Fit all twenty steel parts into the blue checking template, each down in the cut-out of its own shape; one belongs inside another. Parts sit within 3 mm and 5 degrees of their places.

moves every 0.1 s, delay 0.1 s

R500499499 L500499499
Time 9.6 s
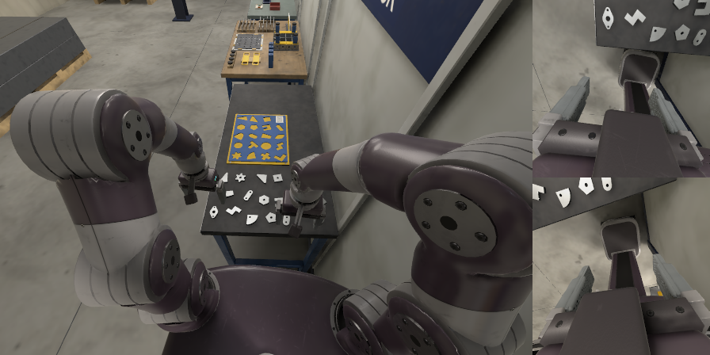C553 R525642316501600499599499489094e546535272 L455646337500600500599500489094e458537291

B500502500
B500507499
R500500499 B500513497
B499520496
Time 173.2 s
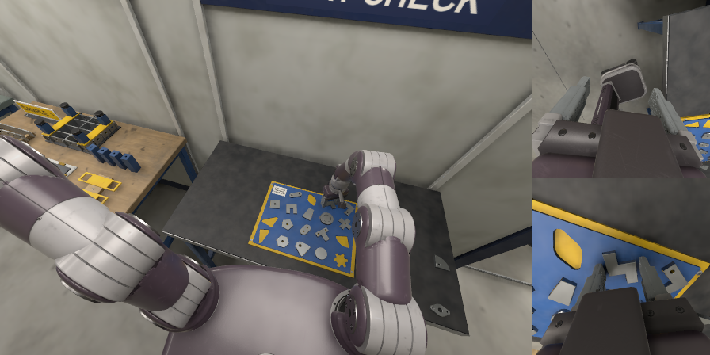C553 R575716374500600500597500523054e568602334 L396674301500600500563500578094e421553288

R503486497500502500500
R507483494500505500500
R519482484500516500500
R534484473500529500505
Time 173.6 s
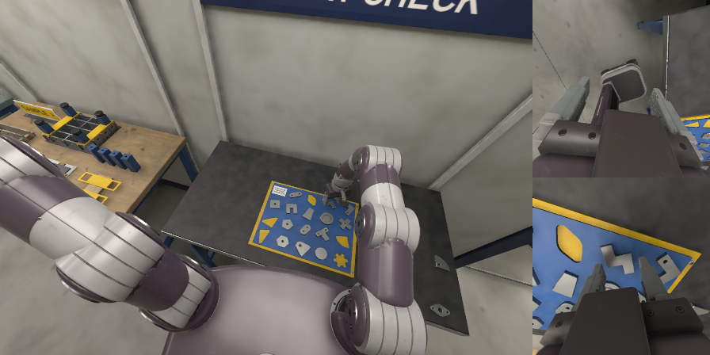C553 R577710372500600500599500517054e569597333 L396674301500600500563500578094e421553288

R548490463500540501500
R556496456500546501500
R559500452500549500500
R559503453499550500500
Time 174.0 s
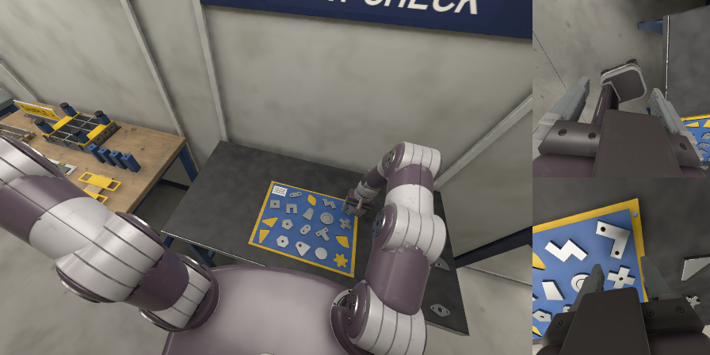C553 R597707357500600501591501459059e582589327 L396674301500600500563500578094e421553288

R555505455499547500500
R549506460499542499500
R534505472500529499500
R519503484500516499500
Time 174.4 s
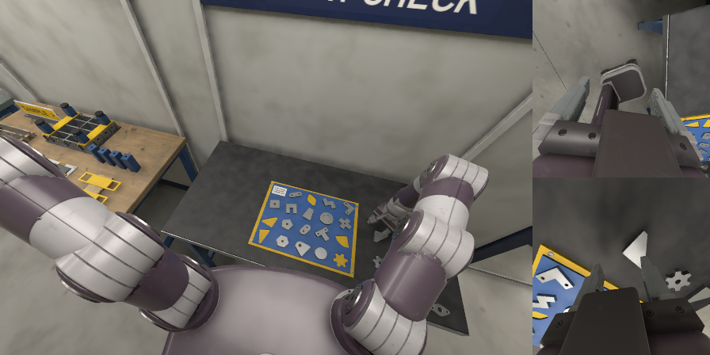C553 R619709340500600500548500412059e598589317 L396674301500600500563500578094e420553288

R508500493500507499500
R502499497
hold
hold
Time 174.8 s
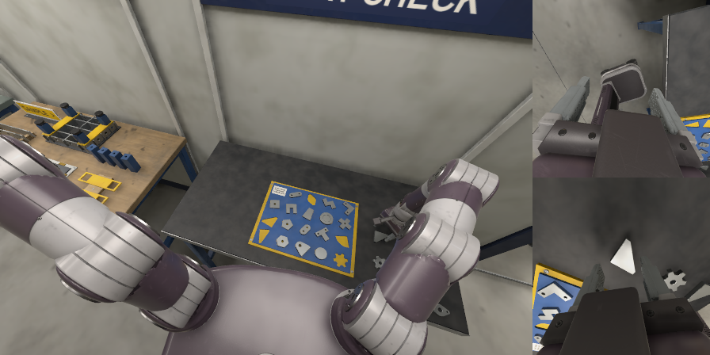C553 R622709337500600500539500408059e602589314 L396674301500600500563500578094e421553288

R500506499
R499512499500499500500
R499516499
R499516499500499500500
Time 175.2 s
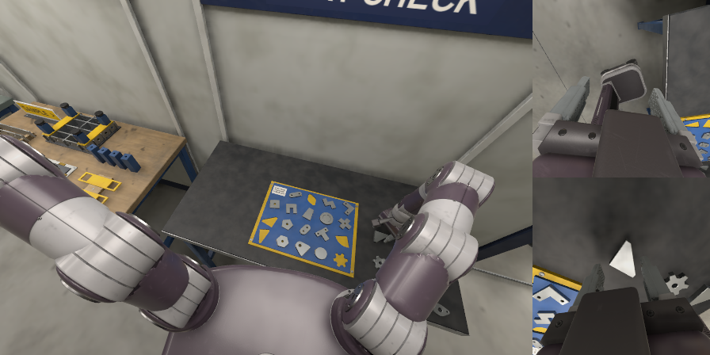C553 R622713337500600500540500408059e602592315 L396674301500600500563500578094e421553289

R499512499
R500506499
R500502499
R500500499
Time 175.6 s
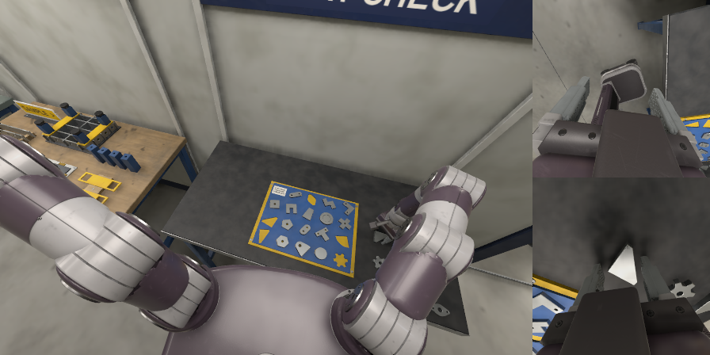C553 R622718337500600500541500409059e603597315 L396674301500600500563500578094e421553288

hold
R500499499500500500474
hold
hold
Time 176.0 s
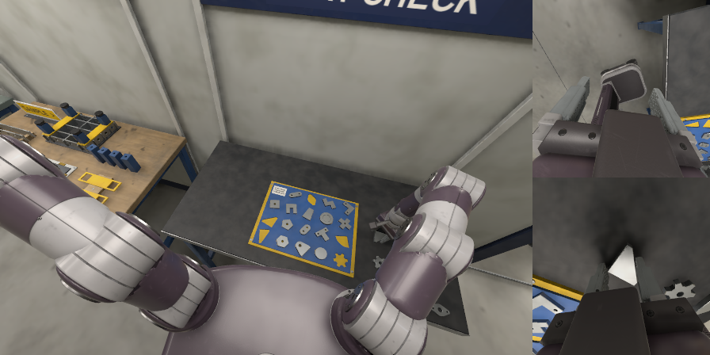C553 R622718337500600500541500409042e603597315 L396674301500600500563500578094e421553288

hold
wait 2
R500494499
R499488499
R497482499500498500500
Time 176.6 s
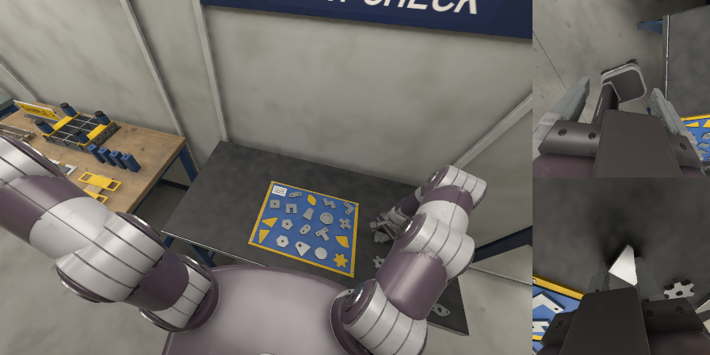C553 R622716337500600500541500409042e603596315 L396674301500600500563500578094e420553288

R492478500500494500500
R476478502500483500500
R459481505500470500500
R443487506499459500500
